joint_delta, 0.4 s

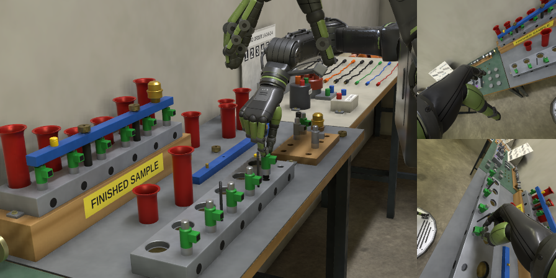R joints 84 51 -86 128 80 -55 11, 370 -73 112, 0 0 -100, 39 92 0, 1, tips 16 36 124, 16 60 125, 7 45 63, -10 43 56, -22 42 51. L joints 123 85 -58 118 103 -114 35, 282 383 396, 0 0 -100, -100 0 0, 96, tips 15 12 123, 21 -106 124, 4 -106 125, -13 -107 122, -28 -104 102. Torso joints 415. Base. Camera 197 1099 519, 24 -92 -30, -97 -24 -4

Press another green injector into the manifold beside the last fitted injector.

R510499508501513491502499t501505499i500495499m500500501r500499500l501500500 B500500500
